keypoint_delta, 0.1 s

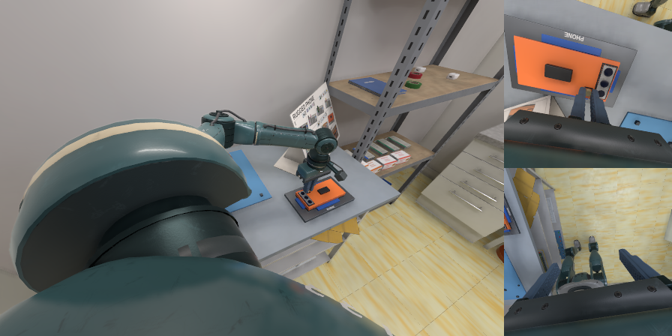R 322 193 -36, 0 100 0, 53 0 -85, 110. L 207 509 439, 0 100 0, -91 0 -42, 10. Base. Head 58 43. Camera 563, 0 68 73, 100 0 0

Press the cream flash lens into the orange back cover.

R500500500 L500512500510499504491499495 B500500500
